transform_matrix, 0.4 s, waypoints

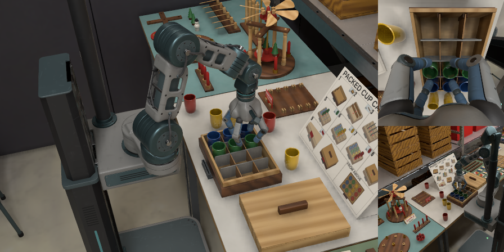R 393 -51 117, -1 2 -100, -72 69 2, 64, tips 0 -42 157, 41 0 157, 0 42 157, -41 0 158. Base. Camera -5 -1197 1142, 14 77 -63, 97 -24 -7
matrix: -0.694 -0.720 -0.010 0.393 -0.720 0.693 0.021 -0.051 -0.008 0.021 -1.000 0.117; gripper: 0.064; thumb: 0.000 -0.042 0.157; index: 0.041 0.000 0.157; middle: 0.000 0.042 0.157; ring: -0.041 0.000 0.158
base: 0.000 0.000 0.000

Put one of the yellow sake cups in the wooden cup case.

matrix: -0.693 -0.721 0.000 0.524 -0.721 0.693 0.006 -0.130 -0.004 0.004 -1.000 0.111; gripper: 0.065; middle: 0.000 0.041 0.158; ring: -0.042 0.000 0.158
